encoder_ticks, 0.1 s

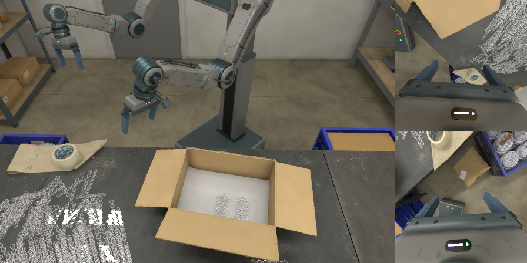R joints 43 6 75 19 -110 168, 723 -247 283, 12 22 -97, 28 -94 -18, 110. L joints 39 5 81 14 -107 100, 716 247 276, 23 -16 -96, 97 13 21, 110. Torso joints 920. Camera 1031 886 924, -47 -52 -71, -73 68 -1
2541,2114,2897,2260,794,3962,110,2492,2102,2972,2207,835,3183,110,920

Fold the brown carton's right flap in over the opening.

2540,2114,2899,2260,793,3963,110,2408,2092,3058,2164,910,3217,70,919
